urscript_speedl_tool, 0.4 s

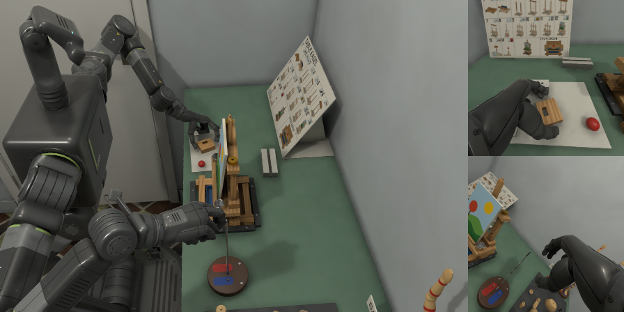R -64 710 484, 38 91 20, 80 -42 43, 46, tips 15 16 124, 24 77 125, 6 77 125, -10 40 66, -21 39 59. L -108 990 1069, 25 84 -49, -89 0 -46, 72, tips 15 -4 124, 24 -90 125, 6 -90 125, -10 -41 65, -22 -39 60. Base. Camera 1021, 0 71 71, 100 0 0

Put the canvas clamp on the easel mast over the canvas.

speedl(in_tool([0.000, 0.000, 0.000, 0.00, 0.00, 0.00]), a=5) # right
rq_move(134) # right
set_thumb([0.000, 0.000, 0.000]) # right
set_index([0.000, 0.000, 0.000]) # right
set_middle([0.000, 0.000, 0.000]) # right
set_ring([0.000, 0.000, 0.000]) # right
set_little([0.000, 0.000, 0.000]) # right
speedl(in_tool([-0.004, 0.000, 0.006, 0.00, 0.00, 0.00]), a=5) # left
rq_move(89) # left
set_thumb([0.000, -0.017, 0.000]) # left
set_index([0.000, 0.013, 0.000]) # left
set_middle([0.000, 0.010, 0.000]) # left
set_ring([0.000, 0.000, 0.000]) # left
set_little([0.000, 0.000, 0.000]) # left
set_base([0.000, 0.000, 0.000])
